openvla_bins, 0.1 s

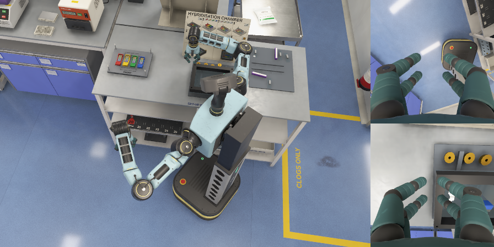R 45 -416 1997, -3 47 88, 99 10 -2, 17, tips 19 -17 131, 19 17 131, -19 17 131, -19 -17 131. L -308 126 1632, -3 48 87, 63 -67 39, 38, tips 19 27 131, 19 -27 131, -19 -27 131, -19 27 131. Base. Camera 1660, 3 -48 -88

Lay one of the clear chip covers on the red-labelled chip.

146 129 127 128 128 127 39 128 128 128 128 128 128 128 128 128 128 128 128 128 128 128 128 128 128 84 128 128 128 128 128 128 128 128 128 128 128 128 128 128 128
